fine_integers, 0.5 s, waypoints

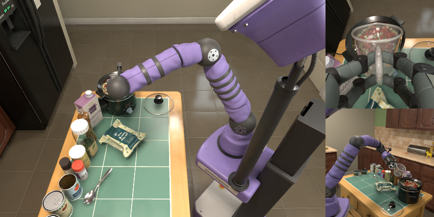R 519 296 270, 65 -43 -62, -63 -77 -12, 0, tips 18 -9 145, 18 7 146, -18 8 146, -18 -10 146. Camera -149 713 932, 48 -49 -72, -72 -70 0
51896,29576,26980,24925,-9750,12600,0,1845,-891,14476,1842,662,14565,-1842,841,14597,-1842,-1015,14556

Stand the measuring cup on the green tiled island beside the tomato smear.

33312,29411,20915,23278,-3689,17873,0,1944,1609,12875,1642,-3138,11869,-2042,-3159,11795,-1942,3094,11649
